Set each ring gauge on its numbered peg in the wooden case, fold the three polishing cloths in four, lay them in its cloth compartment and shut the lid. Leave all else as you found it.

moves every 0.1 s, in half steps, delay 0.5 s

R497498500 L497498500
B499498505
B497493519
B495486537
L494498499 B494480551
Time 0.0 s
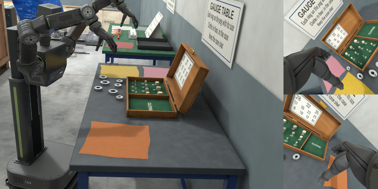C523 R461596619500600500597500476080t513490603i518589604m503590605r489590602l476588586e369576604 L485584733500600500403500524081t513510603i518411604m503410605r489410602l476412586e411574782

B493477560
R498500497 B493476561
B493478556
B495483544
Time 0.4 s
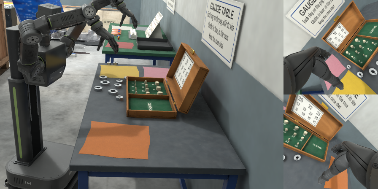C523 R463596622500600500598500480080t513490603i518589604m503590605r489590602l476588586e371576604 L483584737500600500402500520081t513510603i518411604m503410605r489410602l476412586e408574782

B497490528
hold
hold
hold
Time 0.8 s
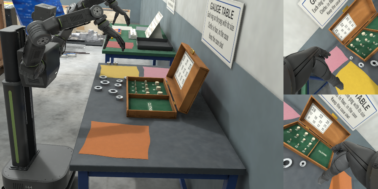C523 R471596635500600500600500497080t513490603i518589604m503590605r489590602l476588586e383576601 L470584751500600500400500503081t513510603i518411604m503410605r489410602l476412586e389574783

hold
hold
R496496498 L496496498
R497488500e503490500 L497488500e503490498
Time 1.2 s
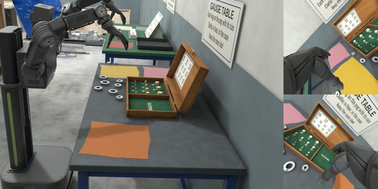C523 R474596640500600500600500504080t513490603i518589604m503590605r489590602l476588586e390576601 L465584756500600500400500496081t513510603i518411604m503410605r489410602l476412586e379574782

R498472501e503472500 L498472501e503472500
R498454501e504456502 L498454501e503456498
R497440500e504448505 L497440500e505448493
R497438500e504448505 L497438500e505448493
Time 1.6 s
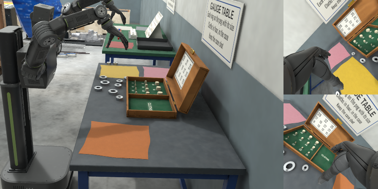C523 R473596640500600500600500504080t513490603i518589604m503590605r489590602l476588586e390576600 L464584756500600500400500496081t513510603i518411604m503410605r489410602l476412586e379574782

R497442500e504448505 L497442500e505448496
R498446501e502448503 L497444500e503448498
R497448500e502448503 L497446500e503448498
R497448500e501450502 L497448500e502450499
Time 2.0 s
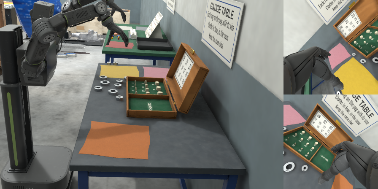C523 R473589640500600500600500504080t513490603i518589604m503590605r489590602l476588586e390570601 L465577756500600500400500496081t513510603i518411604m503410605r489410602l476412586e379568782

R497456500e502452499 L497458500e501452504
R497472500e502462496 L497474500e501464507
hold
hold
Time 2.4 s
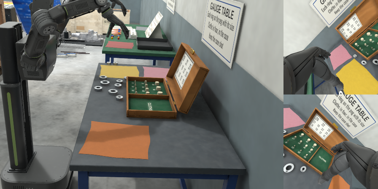C523 R473581640500600500600500504080t513490603i518589604m503590605r489590602l476588586e390563601 L465568756500600500400500496081t513510603i518411604m503410605r489410602l476412586e380561781

hold
hold
hold
hold
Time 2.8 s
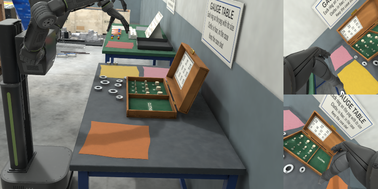C523 R473574640500600500600500504080t513490603i518589604m503590605r489590602l476588586e390555601 L464562756500600500400500496081t513510603i518411604m503410605r489410602l476412586e379552782

Lr500503501
L497498500i501500500m501500500r500520500l501510505
Li502500500r501549484l504536503
Lm502500500r502551462l506553484
Lr502533458l505542462
Ll502519463
Ll500502479
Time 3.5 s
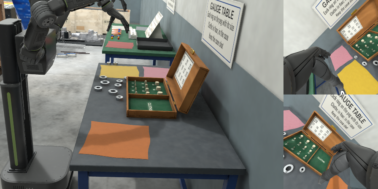C523 R473574640500600500600500504080t513490603i518589604m503590605r489590602l476588586e389554600 L465562756500600500400500496081t513510603i518411604m503410605r489410602l476412586e379552782

Ll500499493
Lr500499496
L495498507500498500500
L489500519497492500500r500500498
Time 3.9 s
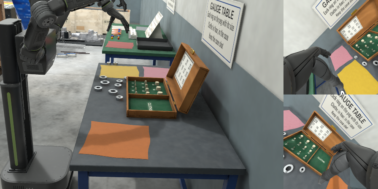C523 R473574640500600500600500504080t513490603i518589604m503590605r489590602l476588586e389554600 L465562756500600500400500496081t513510603i520411604m505410605r491466569l482466572e379552782

L480502536494486499500r500500499e477502516
L472506555489478499500e464504526
L461510574484472500500e450506534
L453520588477464500500e439514543
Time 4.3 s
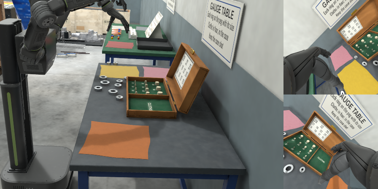C523 R473574640500600500600500504080t513490603i518589604m503590605r489590602l476588586e389554600 L465562756500600500400500496081t513511603i520411604m505410605r492467559l482467551e379552782

L444534600473458501500e429522551
L436550606464454503500e422534559
L429568604457452506500e417548563
L428590596449452510500e417562566
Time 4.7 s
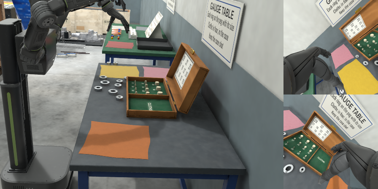C523 R473574640500600500600500504080t513490603i518589604m503590605r489590602l476588586e389554600 L462562761500600497401500489081t513511603i520411604m505410605r492466556l482467550e376552785

L429612574442454513500e421578568
L434634545434458517500e429596569
L442648510428464521500e442610566
L454654478429474523500e462622561
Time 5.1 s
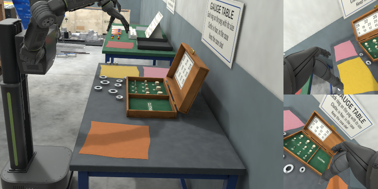C523 R473574640500600500600500504080t513490603i518589604m503590605r489590602l476588586e389554600 L453568778503598481406496466081t513511603i520411604m505410605r492466556l482467550e363556794

L475648459439486520500e485630555
L497636448456498512500e512632547
L520620438475510504500e538630539
L535606416489520496500e566618529
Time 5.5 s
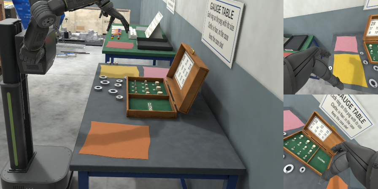C523 R473574641500600500600500504080t513490603i518589604m503590605r489590602l476588586e390554601 L441586791507586449420474446081t513511603i520411604m505410605r492466556l482467550e348569807

L546590390498530491500e589602516
Re501500502 L547572363506538488500e608580504
Re500500500 L542554347514542486500e620554494
Re501498502 L533536336524546481500e626522482
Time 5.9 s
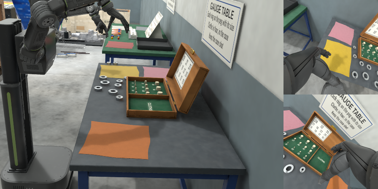C523 R473574641500600500600500504080t513490603i518589604m503590605r489590602l476588586e390554601 L436611786506561421430446453081t513511603i520411604m505410605r492466556l482467550e344592817

Re500500500 L522526337529548479500e626494472
L509520347534546476500e617470464
L499516363540544473500e609448457
L491514385543542471500e594428451
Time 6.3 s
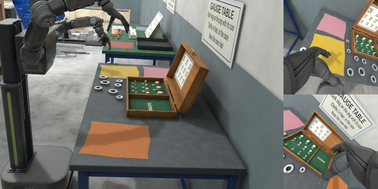C523 R473574641500600500600500504080t513490603i518589604m503590605r489590602l476588586e390554601 L443629768496557418422447467081t513511603i520411604m505410605r492466556l482467550e357611821

L488514407545538470500e577416449
L487516432548534470500e560412450
L487516454546530471500e543410451
L490514475546526474500e530410451
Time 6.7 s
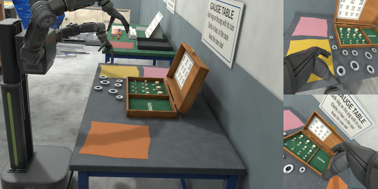C523 R473574640500600500600500504080t513490603i518589604m503590605r489590602l476588586e389554601 L448635741481571432410460484081t513511603i520411604m505410605r492466556l482467550e379612816

L493510488541520478500e518414452
L497506500537516479500e509424457
L498504507532512482500e501434463
L499502511526508485500e498446468
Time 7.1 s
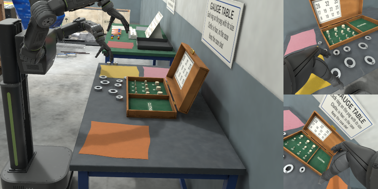C523 R473574640500600500600500504080t513490603i518589604m503590605r489590602l476588586e389554600 L447639724482589459402479499081t513511603i520411604m505410605r492466556l482467550e394598808

L499500511520506489500e496458475
L499500508514504492500e496472482
hold
hold
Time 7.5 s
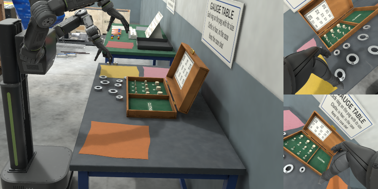C523 R473574640500600500600500504080t513490603i518589604m503590605r489590602l476588586e389554601 L446642721493599487401494510081t513511603i520411604m505410605r492466556l482467550e398581798

hold
L497498500
hold
L496496501
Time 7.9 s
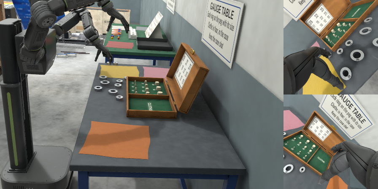C523 R473574640500600500600500504080t513490603i518589604m503590605r489590602l476588586e389554601 L446642724499600498401499513081t513511603i520411604m505410605r492466556l482467550e397575795

L496496501
hold
hold
L497500500
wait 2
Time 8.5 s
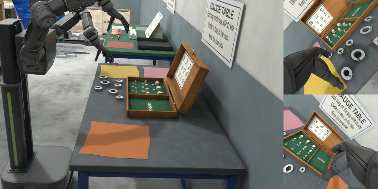C523 R473574640500600500600500504080t513490603i518589604m503590605r489590602l476588586e389554601 L446642724500600500401500513081t513511603i520411604m505410605r492466556l482467550e397575795

hold
Ri501500500r500493501l500499501 L497498500
Rm501500500r500468497l501483506
Ri502500500m502500500r501447475l505456499
Rr502455458l506447476
Rr502477462l504465460
Rr501495479l502487468
Rr500499494l500500485
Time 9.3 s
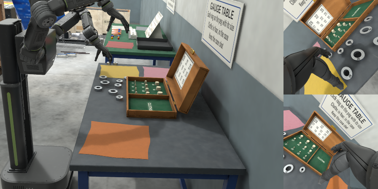C523 R473574640500600500600500504080t513490603i518589604m503590605r489585603l476587586e389554601 L446642724500600500401500513081t513511603i520411604m505410605r492466556l482467550e396575795

Rr500500495l501500496
R495506504t500505501i500492501m500494500l500501497
R491516507t500511501m500489500e508510488
R482536516500502500500t500508501m500495500e507516479
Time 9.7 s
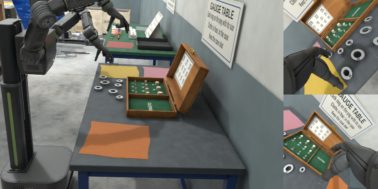C523 R473574640500600500600500504080t513490603i520589604m505590605r491534565l482532567e389554601 L446642724500600500401500513081t513511603i520411604m505410605r492466556l482467550e396575795

R474560525500504500500t500506500i500496500m500495500e500514477
R466580534500506500500t500505501i500497500r500500499e500518477
R461592541500506500500t500514501i500492501m500492500r500500498l500500498e504520476
R459596545500506500500t500503500i500499500m500499500r500500499l501500500e509520480
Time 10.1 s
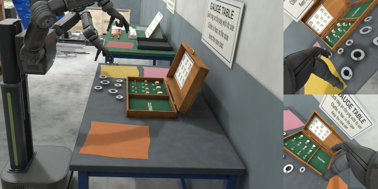C523 R473574640500600500600500504080t513490604i520587605m505588605r492533557l482532551e389554601 L446642724500600500401500513081t513511603i520411604m505410605r492466556l482467550e396575795

R459598545500506500500t500496499i500501500l500500501e518524484
R458600544501506502500r500500501l500500501e521520491
R458598544501506502500m500501500
R459598545501506502500
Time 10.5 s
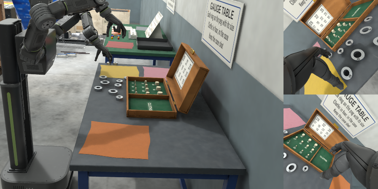C523 R470584644500600500600500502066t513500605i520579605m505580605r492534556l482533550e389556597 L446642724500600500401500513081t513511603i520411604m505410605r492466556l482467550e396574795

R458598546500506500500e536514513
R458600546500506500500e542516518
R458600544500506500500e544512526
R459598542501506502500e544506539
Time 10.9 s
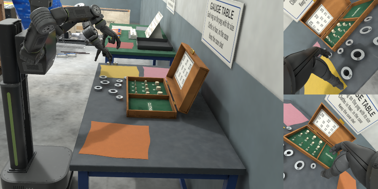C523 R463601652500600499600500498064t513502605i520578606m505579605r492533555l482533550e391560593 L446642724500600500401500513081t513511603i520411604m505410605r492466556l482467550e396574795

R458598544501506502500e547504550
R458596544503506500500
R459594542502506499500
R466582537502506499500
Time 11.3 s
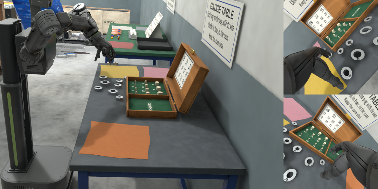C523 R455621661500600499600500493066t513500604i520578606m505579605r492533555l482533550e398562597 L446642724500600500401500513081t513511603i520411604m505410605r492466556l482467550e397574795

R474560528
R482536516
R491516507
R496506501
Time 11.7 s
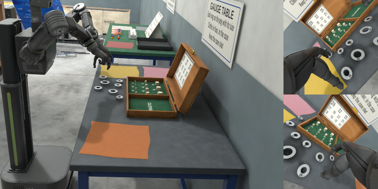C523 R449637668500600500599500490066t513500604i520578606m505579605r492533555l482533550e405563603 L446642724500600500401500513081t513511603i520411604m505410605r492466556l482467550e396574795

hold
hold
hold
hold
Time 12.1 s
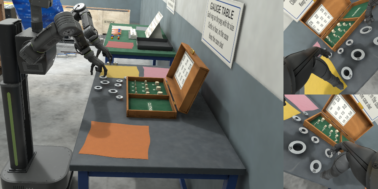C523 R445648674500600500599500487066t513500604i520578606m505579605r492533555l482533550e412565612 L446642724500600500401500513081t513511603i520411604m505410605r492466556l482467550e396574795

hold
R496496498
hold
hold
hold
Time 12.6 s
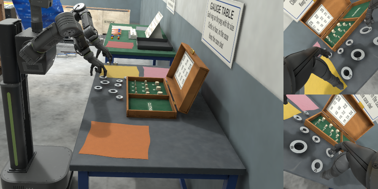C523 R444649674500600500599500487066t513500604i520578606m505579605r492533555l482533550e413566612 L446642724500600500401500513081t513511603i520411604m505410605r492466556l482467550e396574795

R497504500 L497506500t500497501i500506501m500503500
R497512500 L497516500t500492501i500508501m500508500
R499524498 L497530500t500490501m500505500
R499532498 L499542498t500495500i500504500m500505500
R499540498500502500500e522516518 L499554498i500501500m500501500
R497544500 L497558500t500491501i500506501m500507500r500500499l500500499e529536498
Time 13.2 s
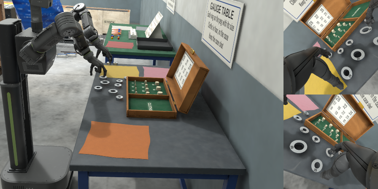C523 R444649674500600500599500487066t513500604i520578606m505579605r492533555l482533550e412565612 L446642724500600500401500513081t513511603i520411604m505410605r492466556l482467550e396574795

R497544500 L498560501502500499500t500499500i500501500m500502500e530548502
R497544500 L498560501t500493500i500503500m500503500e528550503
R499544498 L498560501t500503499i500498499m500499500
R499544498 L497560500t500503500l500500501
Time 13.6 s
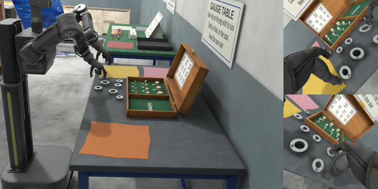C523 R444653674500600500599500487066t513500604i520578606m505579605r492533555l482533550e415568614 L446647724500600500401500513070t513502604i520420605m505417605r492466556l482467550e400578795

R499544498 L497558500e523548500
R497542500 L497554500e520554502
R498532501500500500500 L497542500e514546504
R497522500 L497530500
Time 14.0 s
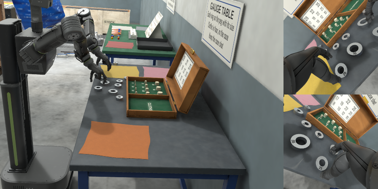C523 R444662674500600500599500486066t513500604i520578606m505579605r492533555l482533550e420572617 L446658724500600500401500513062t513497605i520423606m505421605r492466555l482467550e405586795

R499512498
hold
L499500498
hold
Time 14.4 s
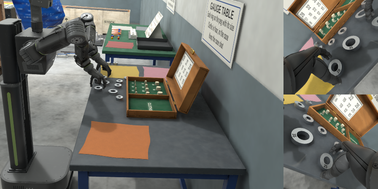C523 R444668674500600500599500486066t513500604i520578606m505579605r492533555l482533550e423576619 L446667724500600500401500513067t513501605i520421605m505420605r492466555l482467550e408592795

hold
hold
Rt500504500i500499500m500497500 Lt500498500i500504501m500503500
Rt500506500i500496500m500495500 Lt500496500i500507501m500505500
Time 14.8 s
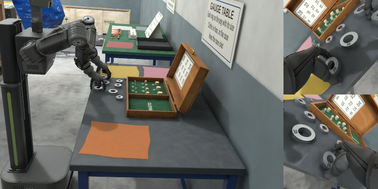C523 R444672674500600500599500486066t513500604i520578606m505579605r492533555l482533550e424579620 L446671724500600500401500513068t513501605i520421605m505420605r492466555l482467550e409596795

Rt500506500m500495500 Li500506500m500505500
Rt500506500i500496500m500495500 Lt500496500m500505500
Rt500505500i500496500m500495500 Lt500496500i500503500m500505500
Rt500505500i500496500m500495500 Lt500496500i500505500m500505500
Rt500505500i500496500m500495500 Lt500496500m500505500
R497498500t500505500i500496500m500498500 Lt500496500i500499500m500499500
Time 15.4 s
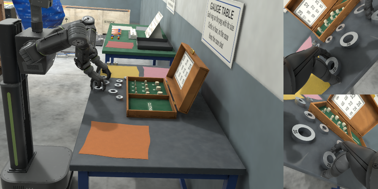C523 R444672674500600500599500486059t513504604i520576606m505575605r492533555l482533550e424579620 L446671724500600500401500513061t513498605i520426606m505424605r492466555l482467550e409596795

Ri500496500m500501500 Lt500496500m500498500
Ri500499500m500498500 Lt500496500
Rt501512498i500495499m500492498r500501498l500500498 Lt500497500i500502500m500502500
Rt502521496i499490499m500488497r500500497 Lt500488499i500507500m500507499r500500499l501500498
